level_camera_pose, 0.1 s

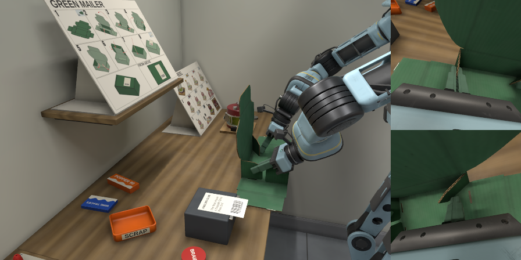R 249 510 1043, -45 89 -1, 29 16 94, 0. L 188 492 861, -78 56 29, 36 1 93, 2. Base. Camera 1286, -1 38 93, 100 2 0
R562628511455589499529516594000 L547623465422556529536501593002 B500500500

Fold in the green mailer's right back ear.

R556628509455589499529516594000 L547624465421554529536503593000
